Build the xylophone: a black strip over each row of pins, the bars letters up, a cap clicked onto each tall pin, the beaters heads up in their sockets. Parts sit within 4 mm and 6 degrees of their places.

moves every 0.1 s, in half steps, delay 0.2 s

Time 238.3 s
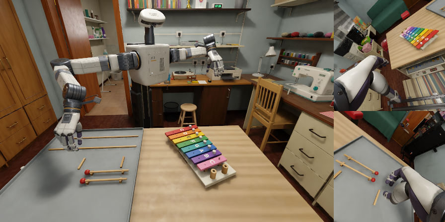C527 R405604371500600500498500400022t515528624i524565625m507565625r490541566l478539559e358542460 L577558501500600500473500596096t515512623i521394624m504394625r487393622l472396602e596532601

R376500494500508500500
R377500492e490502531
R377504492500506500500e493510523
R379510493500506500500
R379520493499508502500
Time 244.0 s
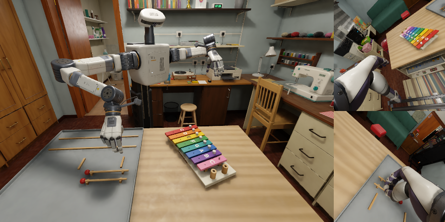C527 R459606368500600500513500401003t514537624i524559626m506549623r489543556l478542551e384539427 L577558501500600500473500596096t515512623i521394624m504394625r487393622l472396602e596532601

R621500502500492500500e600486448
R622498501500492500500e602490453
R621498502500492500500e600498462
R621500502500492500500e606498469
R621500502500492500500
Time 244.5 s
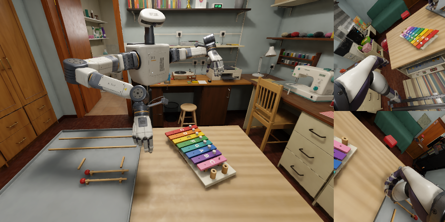C527 R486606369499600500520501402003t515537624i524559626m506549623r489543556l478542551e403537417 L577558501500600500473500596096t515512623i521394624m504394625r487393622l472396602e596532601

R622500501498492499500
R622498501498492499500
R621500502500492500500
R621500502500492500500e614506503
R621504502500492500500t504508498i498490496e616506511
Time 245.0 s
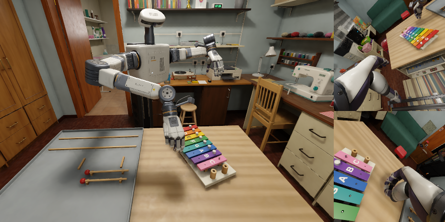C527 R519606369499600500527500404003t515537624i524559626m506549623r489543556l478542551e436538411 L577558501500600500473500596096t515512623i521394624m504394625r487393622l472396602e596532601

R619506501498492499500e615510519
R616512502499492497500e611518527
R603518503499494497500
R586526501498496499500
R558530499498496499500
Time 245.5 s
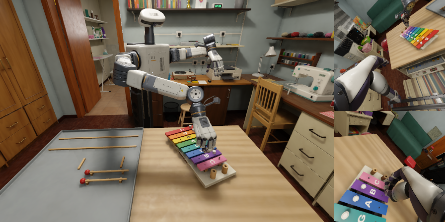C527 R545607369499600501533501406003t515535624i523559626m506549623r489543556l478542551e458540414 L577558501500600500473500596096t515512623i521394624m504394625r487393622l472396602e596532601

R531534499t502510497i499491497
R510526498
hold
R498504499
hold
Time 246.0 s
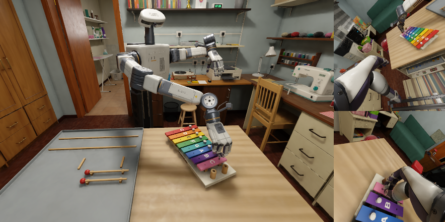C527 R558615370500600500535500407003t515535624i524559626m506549623r489543556l478542551e473547420 L577558501500600500473500596096t515512623i521394624m504394625r487393622l472396602e596532601

hold
hold
hold
R499502502
R499506502
R499510502
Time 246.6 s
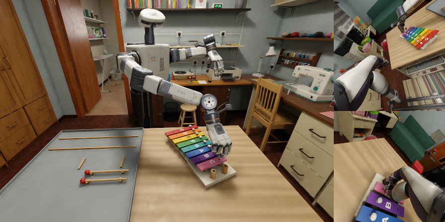C527 R558615370500600500535500406003t515536624i524559626m506549623r489543556l478542551e473547420 L577558501500600500473500596096t515512623i521394624m504394625r487393622l472396602e596532601

R500510500
R500510500
R500510500
R500510500
R500508500
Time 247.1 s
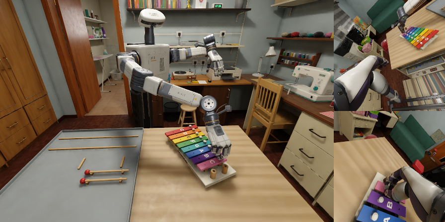C527 R558617370500600500535500406003t515536624i524559626m506549623r489543556l478542551e473548420 L577558501500600500473500596096t515512623i521394624m504394625r487393622l472396602e596532601

R500508500
hold
hold
hold
Rt502505499i499495499
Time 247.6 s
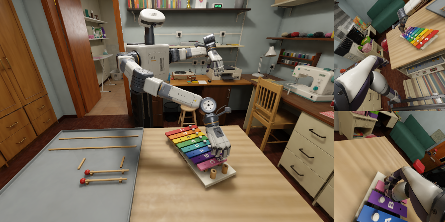C527 R558619370500600500535500406003t515536624i524559626m506549623r489543556l478542551e473549421 L577558501500600500473500596096t515512623i521394624m504394625r487393622l472396602e596532601

Rt501500500i500499500
Rt500498500i500502500m500502500
Rt500496500i500504499m500505500
Rt500493500i500506499m500511501r500499502l500499501
Rt500495500i500505500m500511502r501497503l501498505
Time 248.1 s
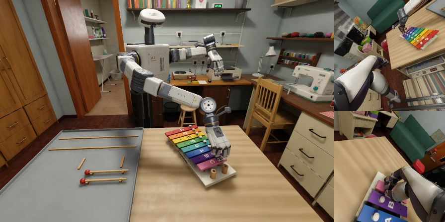C527 R558619370500600500535500406007t514534624i524561626m506551623r489543556l478542551e473549421 L577558501500600500473500596096t515512623i521394624m504394625r487393622l472396602e596532601

Rt500498500i499502500m500509502r500498506l500499503
Rr500499504l501499505
R500494500m501503501l501499504
R500482500i500499500r500500502
R503474499t501505500i500496500m500496500r500500504l500499503
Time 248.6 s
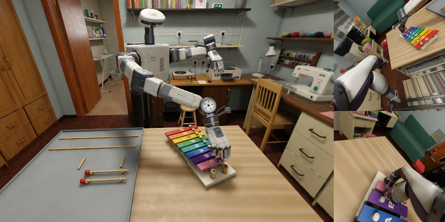C527 R558619370500600500535500406019t514529624i523565625m506563625r490540561l478540556e473549421 L577558501500600500473500596096t515512623i521394624m504394625r487393622l472396602e596532601

R505474498r500500504
R507482499i500496500m500495500
R505490498t500504500i500496500m500496500
R503498499i500496500m500496500
R500504500t500503500i500495500m500495500
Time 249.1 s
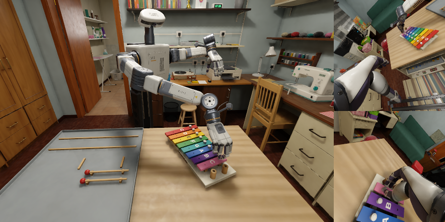C527 R559614370500600500535500406009t515535624i524560625m506558625r490540566l478539560e473547420 L577558501500600500473500596096t515512623i521394624m504394625r487393622l472396602e596532601

R502512501t500504500i500495500m500495500
R500518500t500504500i500495500m500495500
R500522500t500504500i500495500
R500526500t500504500e509506504
R499536502t500504499i500498499m500498499
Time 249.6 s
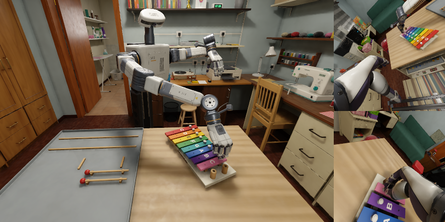C527 R559616369500600500535500406000t515539625i524553626m506552625r490540566l478539560e474548421 L577558502500600500473500596096t515512623i521394624m504394625r487393622l472396602e596532601

R499544502t501511496i499495498m500494498r500500498l501501498
R500548500t502517493i498493497m499491496r500500497
R502546501t502518493i498493497m499490496l501501497
Rr500500497
Rr500500497l501500498
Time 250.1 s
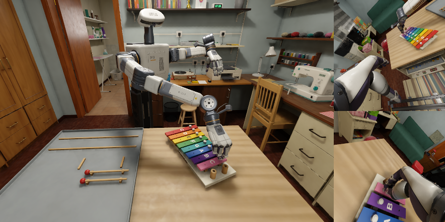C527 R559616369501600499535498406000t515540624i523549625m506552625r490540564l479540558e475548421 L577558502501600500473501596096t515512623i521394624m504394625r487393622l472396602e596532601

Rl500500498
R500544500r500500497l500500498
R502530501
R502512501r500501497l500501498
R502488501
R502464501
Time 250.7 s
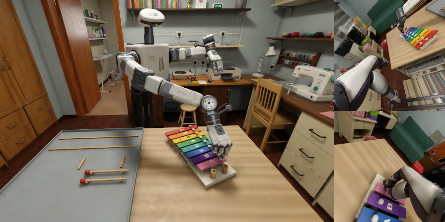C527 R559616369501600499535499406000t515540624i523549624m506552625r490540559l479540554e475548421 L577558502500600500473500596096t515512623i521394624m504394625r487393622l472396602e596532601

R500452500t502513495i499495498m500494497r500501498l500501498
R499454502t502513495i498494498
R497474501t502514494m500493496r500501499
Rt502515494r500502499
Ri498493497
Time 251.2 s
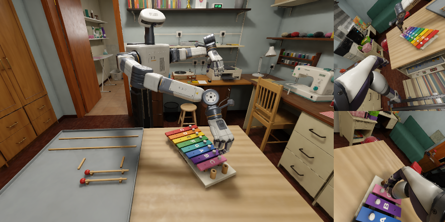C527 R559609370500600500535500406000t515543623i524550625m506549625r490542557l478542552e473544420 L577558501500600500473500596096t515512623i521394624m504394625r487393622l472396602e596532601

hold
Rt501512496i499494498m498495498r499501499l500501499
Rt500502499i500499500m498499500r499501498l500501498 B503503500
Rt500501499i501500500m499500500r500499501l501500500 B511512500
Ri500499500r500498503l501498502 B521524500
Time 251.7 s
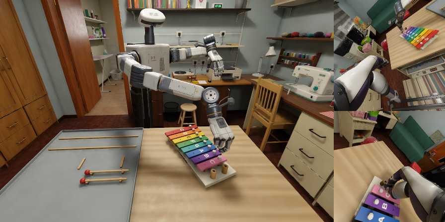C527 R559608370500600500535500406000t515543624i524550625m507550625r490544555l478542551e473544420 L577558501500600500473500596096t515512623i521394624m504394625r487393622l472396602e597532601

Rt501503499r500498504l501498504 B530535500
Ri499499499r500499503 B535541500
Rr500500502 B534540500
Ri499499499 B529533500
Rr500500501l501500501 B520522500
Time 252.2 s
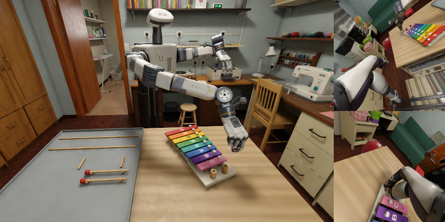C527 R577608370500600500535500406000t515542624i524550626m506550625r490542559l478541553e490544421 L595558502500600500473500596096t515512623i521394624m504394625r487393622l472396602e614532602

R490496497 B508510500
Rm500498499
Ri500498499
hold
hold
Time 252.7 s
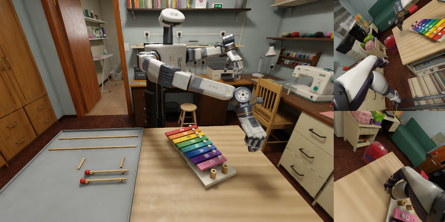C527 R591608371500600500535500406000t515542624i524551625m506550625r490542560l479540555e504544422 L609558503500600500473500596096t515512623i521394624m504394625r487393622l472396602e627532603

Rt500503499
hold
hold
hold
hold
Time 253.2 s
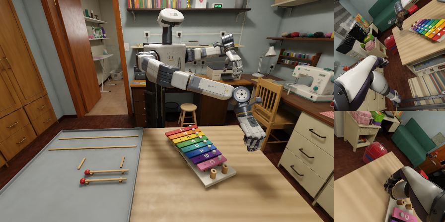C527 R590608371500600500535500406000t516542624i524551625m506550625r490542560l479540555e503544421 L608558503500600500473500596096t515512623i521394624m504394625r487393622l472396602e627532603

hold
R484500497i499498500
R462500495500502500500t500499500i500502500m500502500r500499502l500500501
R436498489500504500500t500493501i500508501m500509501r500498503l500500502
R419498488500504500500t500488500i501512500m500513500r500499505l500500503
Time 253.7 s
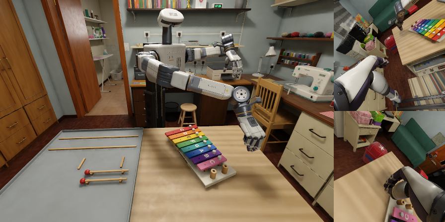C527 R589608371500600500535500407000t516542624i524551625m506550625r490542560l479540555e502543421 L608558503500600500473500596096t515512623i521394624m504394625r487393622l472396602e627532603

R401498484500506500500t500489500i500511500m500512500r500500504l500500502
R390500485500506500500r500500502l500500502e396486472
R381500485502506501500r500500501e388482480
R377500483502506501500l500499501
R377498483502508501500
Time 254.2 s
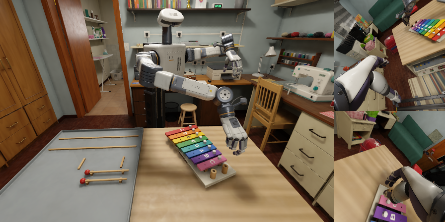C527 R566607368500600499531499405019t515530624i524564625m506564625r490540565l478540558e476540413 L608558503500600500473500596096t515512623i521394624m504394625r487393622l472396602e627532603

R378500482500508500500
R378500482500506500500l501499501
R378500482500506500500e394494514
R377500483502506501500e397492520
R377498483502508501500e401494526
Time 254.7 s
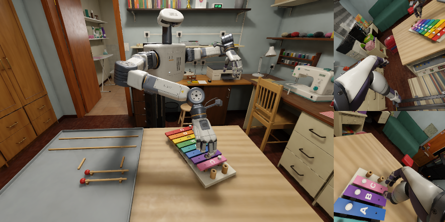C527 R539607364500600499526499403020t516529624i524564625m506565625r490540566l478539559e454539413 L608558503500600500473500596096t515512623i521394624m504394625r487393622l472396602e627532603

R377498483500508500500
R377500483500506500500
R376500481500506500500
R376498481502506501500
R378498482502508501500
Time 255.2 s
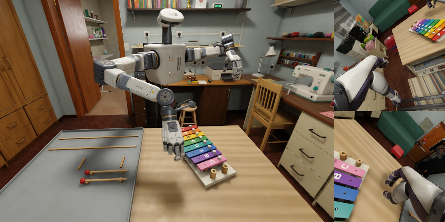C527 R506607360500600500520500402020t516529624i524564625m506565625r490540566l479539560e426539422 L608558503500600500473500596096t515512623i521394624m504394625r487393622l472396602e627532603

R379500484500508500500
R377500483500508500500
R377500483500506500500
R378500482500506500500
R376502481500506500500
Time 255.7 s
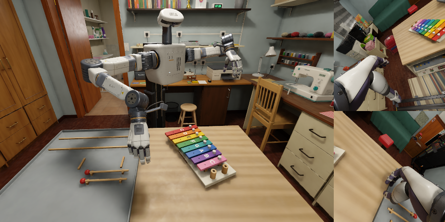C527 R478607356500600500514500401020t516529624i524564625m506565625r490540566l479539560e411540432 L608558503500600500473500596096t515512623i521394624m504394625r487393622l472396602e627532603

R378508482500508500500e461504545
R380516482499508502500e468506540
R388530484499506502500e476506531
R396542486500506500500e484502519
R423556490e497504507
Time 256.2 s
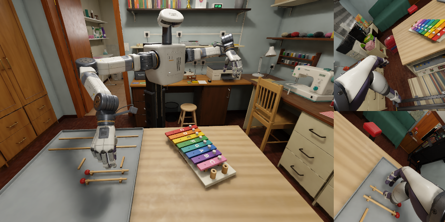C527 R446609351500600500508500400020t516529624i524564625m506565625r490540566l479539560e399540444 L608558503500600500473500596096t515512623i521394624m504394625r487393622l472396602e627532603

R450562494e505502494
R478554496
R492542498499502502500
R500524500
hold
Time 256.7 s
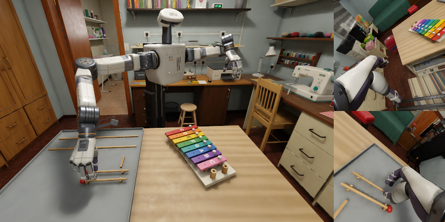C527 R431621350500600500506500400020t516529624i524564625m506565625r490540566l479539560e399541444 L608558503500600500473500596096t515512623i521394624m504394625r487393622l472396602e627532603

hold
hold
R500510500500498500500
R498520499
R498526499
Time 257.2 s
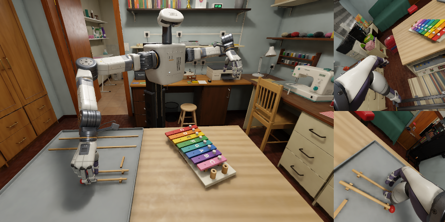C527 R431624349500600500505500400020t516529624i524564625m506565625r490540566l479539560e400541443 L608558503500600500473500596096t515512623i521394624m504394625r487393622l472396602e627532603

R498522499t499503500i500495500m500495500
R500516500
R500510500t500503501i500495500m500495500
Rt500503501i500495500m500495500
Rt500503500i500495500m500495500
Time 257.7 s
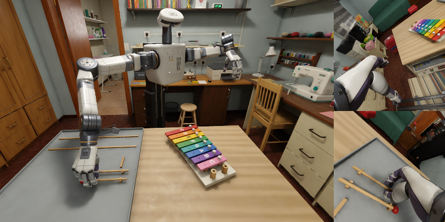C527 R431629349500600500506500400013t515532624i524560625m506561625r490540566l479539560e402541441 L608558503500600500473500596096t515512623i521394624m504394625r487393622l472396602e627532603

Rt500505500i500495500m500495500
Rt500506500i499499500m500497500
Rm500500499
Rt500503499i499496499m500497499
Rt501506497i499493498m499495498r500500497l500500498
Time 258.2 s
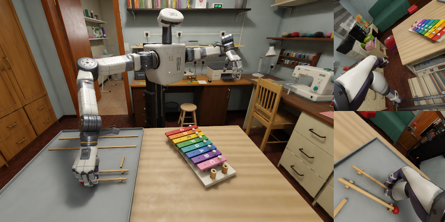C527 R431629349500600500506500400005t515536625i524556626m507556626r490540566l479539560e402541441 L608558503500600500473500596096t515512623i521394624m504394625r487393622l472396602e627532603

R500492500
R500476500i499495498r500500497l501500497
R504454502m500496498r500500497l501501497
R511436501501498503500t501508498r500500497
R527426500501494507500m500497499r500500497l500500498
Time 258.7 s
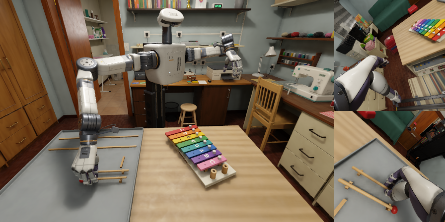C527 R431626349500600500506500400004t515535624i524554625m506555625r490540563l479539557e401541441 L608558503500600500473500596096t515512623i521394624m504394625r487393622l472396602e627532603

R556424498501490516500r500501497l500500498
R581432497502486523500
R602442496501482529500
R613452496501480531500r499501499l500501499
R619460497500480533500
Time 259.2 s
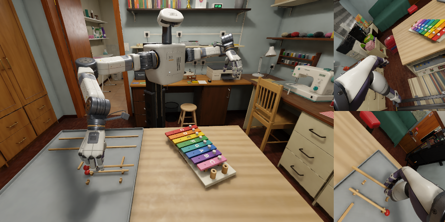C527 R443609349488599501513502401004t515536624i524555625m506555626r490541559l479540554e401540442 L608558503500600500473500596096t515512623i521394624m504394625r487393622l472396602e627532603

R616468498499480535500
R618472499497478534500
R619474497497478534500
R618476499494478535500e596486444 Le499500502
R618476499493480534500
